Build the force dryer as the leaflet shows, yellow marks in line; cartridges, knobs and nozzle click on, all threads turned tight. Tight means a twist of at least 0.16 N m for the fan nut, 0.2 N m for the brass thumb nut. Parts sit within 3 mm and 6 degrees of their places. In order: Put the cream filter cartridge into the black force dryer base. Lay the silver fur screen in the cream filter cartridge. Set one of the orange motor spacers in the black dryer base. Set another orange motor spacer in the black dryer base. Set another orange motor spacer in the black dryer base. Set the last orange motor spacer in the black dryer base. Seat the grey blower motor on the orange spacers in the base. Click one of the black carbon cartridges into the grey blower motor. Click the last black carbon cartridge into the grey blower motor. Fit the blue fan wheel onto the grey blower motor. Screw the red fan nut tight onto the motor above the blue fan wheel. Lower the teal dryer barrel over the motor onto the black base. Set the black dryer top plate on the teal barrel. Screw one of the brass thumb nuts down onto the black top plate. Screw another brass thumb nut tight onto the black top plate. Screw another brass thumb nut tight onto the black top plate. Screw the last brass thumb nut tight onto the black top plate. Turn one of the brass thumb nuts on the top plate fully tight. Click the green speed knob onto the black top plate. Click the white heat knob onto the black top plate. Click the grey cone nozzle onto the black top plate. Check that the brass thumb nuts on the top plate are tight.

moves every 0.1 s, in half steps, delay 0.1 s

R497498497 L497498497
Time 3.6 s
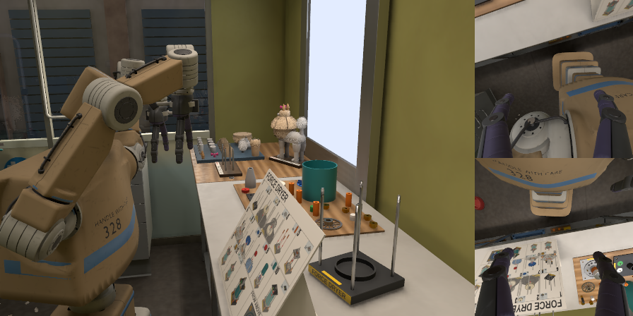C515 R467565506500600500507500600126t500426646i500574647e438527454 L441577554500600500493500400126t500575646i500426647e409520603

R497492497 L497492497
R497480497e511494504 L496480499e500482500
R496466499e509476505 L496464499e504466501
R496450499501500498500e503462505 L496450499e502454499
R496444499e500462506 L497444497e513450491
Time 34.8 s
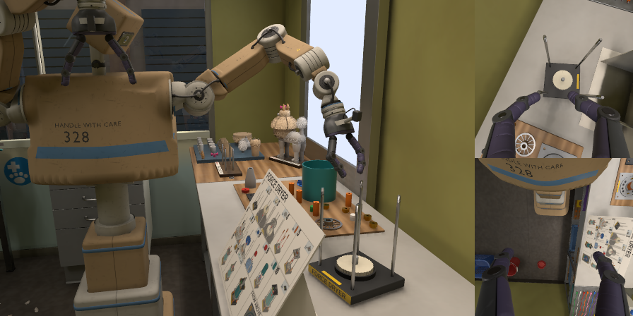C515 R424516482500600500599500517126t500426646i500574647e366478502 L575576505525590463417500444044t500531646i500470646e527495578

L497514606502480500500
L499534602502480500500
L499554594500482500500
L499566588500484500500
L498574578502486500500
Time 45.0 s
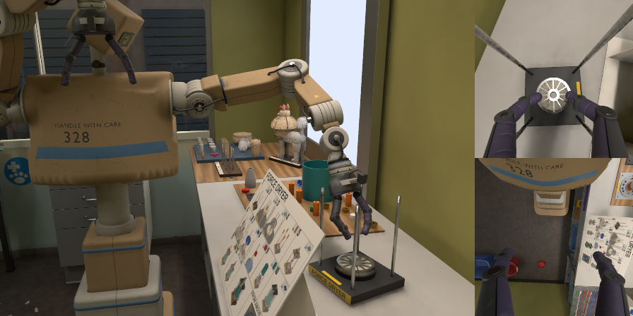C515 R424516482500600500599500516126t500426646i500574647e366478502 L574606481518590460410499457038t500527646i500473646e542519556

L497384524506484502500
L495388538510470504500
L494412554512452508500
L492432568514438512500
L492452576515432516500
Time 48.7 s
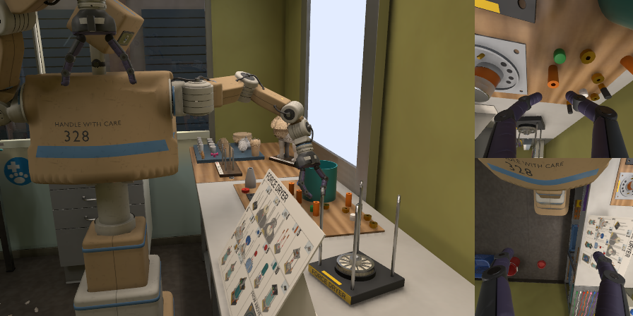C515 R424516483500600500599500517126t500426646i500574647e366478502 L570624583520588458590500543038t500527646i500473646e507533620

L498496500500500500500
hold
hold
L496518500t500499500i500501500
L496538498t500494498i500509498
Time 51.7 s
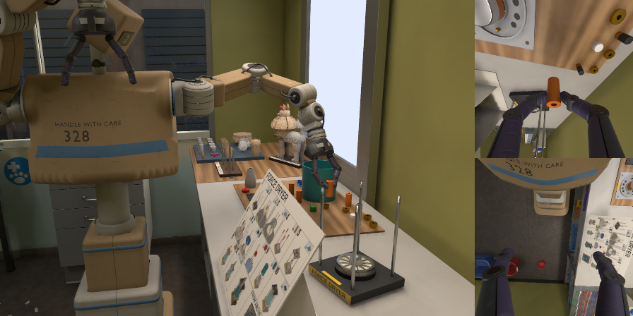C515 R424516482500600500599500517126t500426646i500574647e366478502 L575603550520588458590500543015t500516645i500485646e518524611

L513428408
L513428408
L513432410
L511432412
L513428410
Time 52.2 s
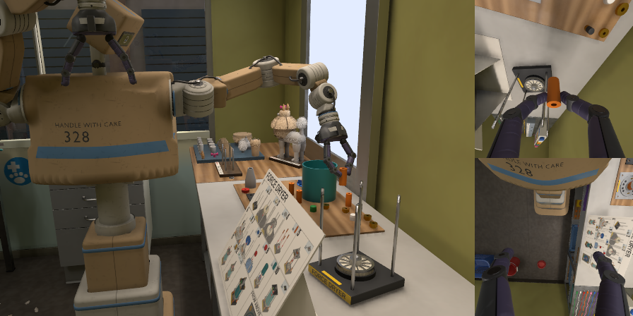C515 R424516482500600500599500517126t500426646i500574647e366478502 L579585526520588458590500543015t500516645i500485646e529518597

L513428412
L511430410e535478417
L509438414e523464419
L506472434e518480437
L503508460e513502466
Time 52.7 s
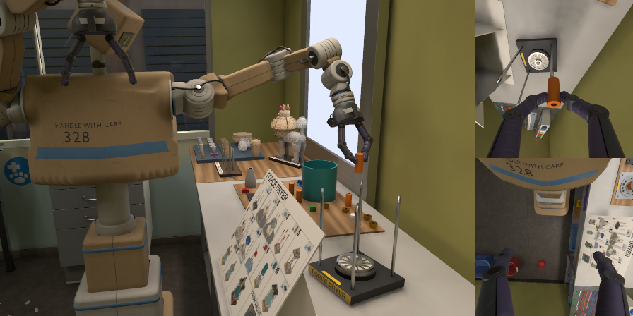C515 R424516482500600500599500517126t500426646i500574647e366478502 L582571504519589458590500543015t500516645i500485646e537512577

L501514482e509512484
L500504496
hold
hold
hold
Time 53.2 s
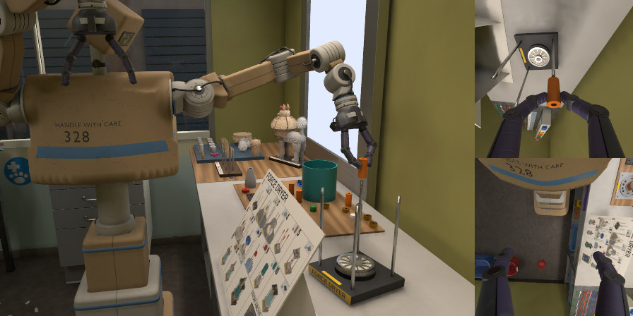C515 R424516482500600500599500517126t500426646i500574647e366478502 L583573501520588457590500543015t500516645i500485646e538513576

hold
L496496504
hold
hold
hold
L496504502500498500500
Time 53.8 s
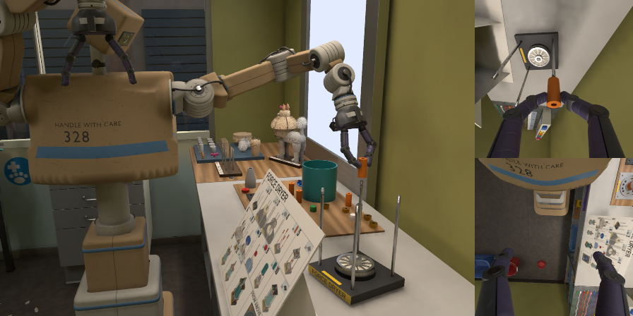C515 R424516482500600500599500517126t500426646i500574647e366478502 L583573502520588457590500543015t500516645i500485646e538513576

L496512502
L496516504
L498516504
hold
L496500502
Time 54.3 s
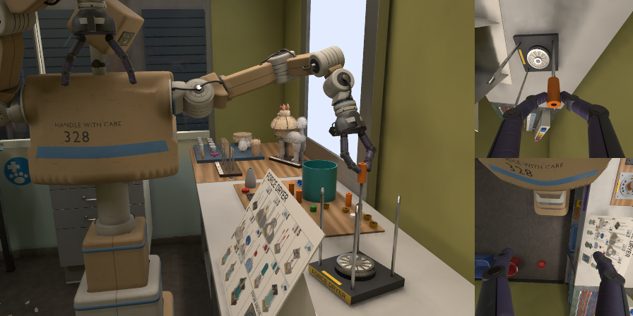C515 R424516482500600500599500517126t500426646i500574647e366478502 L583577502520588458590500543015t500516645i500485646e538515577

hold
hold
L498526502
L498556502
L496574502
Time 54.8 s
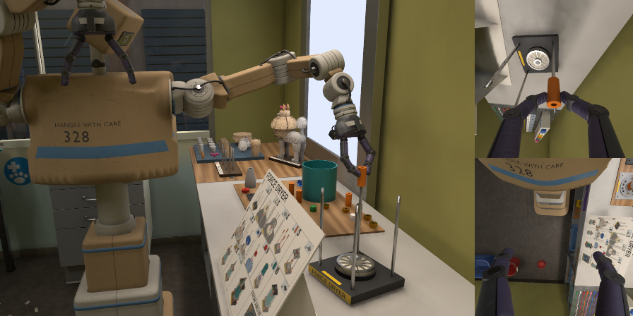C515 R424516482500600500599500517126t500426646i500574647e366478502 L583583502520588458590500543015t500516645i500485646e539517577

L496580502
L496582502
L496580502
L496580504
L496582504
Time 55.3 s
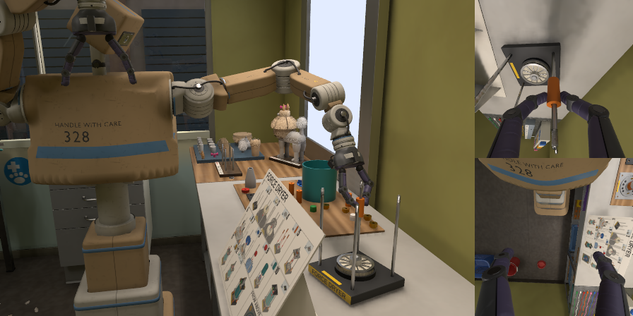C515 R424516482500600500599500517126t500426646i500574647e366478502 L582605502520588458590501543015t500516645i500485646e540523575

L498582502
L498582502
L496570502
L496556504
L498542502
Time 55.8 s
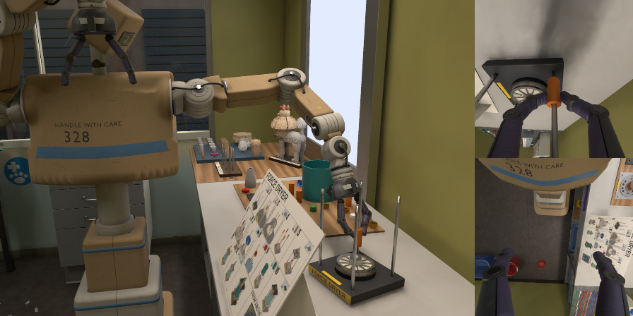C515 R424516482500600500599500517126t500426646i500574647e366478502 L582626502520588458590501543015t500516645i500485646e543530570

L498528502
L496512502
hold
hold
hold
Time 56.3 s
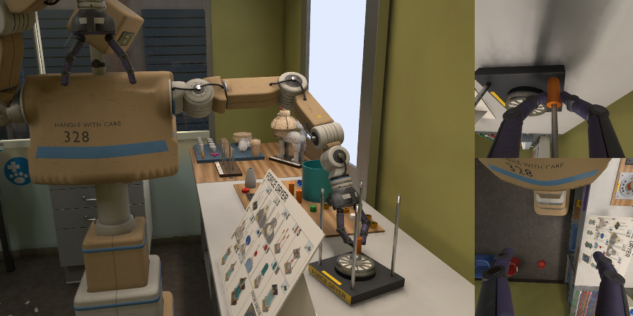C515 R424516482500600500599500517126t500426646i500574647e366478502 L582630502520588457590500543015t500517645i500485646e543532568

Lt500489496i500516494
L496496504t500501500i500501500
Lt500502500i500498500
L496494506500498500500t500504500i500496500
L494470514500482500500t500505500i500494500
L493446528500464500500t500502500i500497500
L486452560500448500500t500506500i500493500
L481472593500438500500
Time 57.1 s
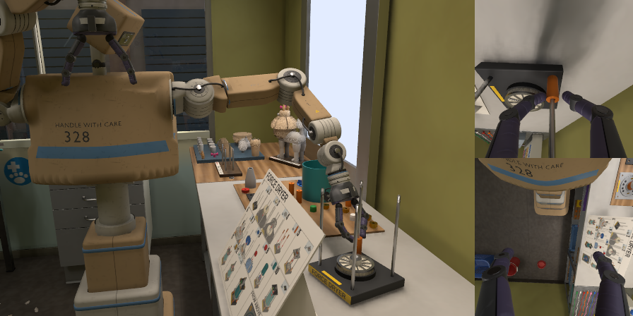C515 R424516482500600500599500517126t500426646i500574647e366478502 L582623506527588462581500558026t500522646i500479646e541525574

L480488611500434500500e479464545
L482492613500434500500
L480494613500432500500
L478492613500434500500
L478492613500434500500
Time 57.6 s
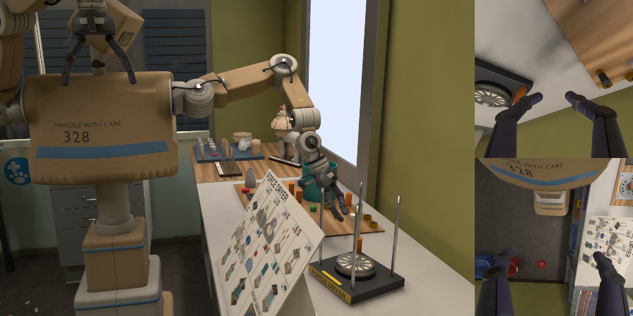C515 R424516482500600500599500517126t500426646i500574647e366478502 L577621535544588484534500594036t500527646i500474646e536516584

L478492611500434500500
L478494611502434500500
L477494609502434500500
L474494611500434502500e488490514
L473492609500434500500e487490518
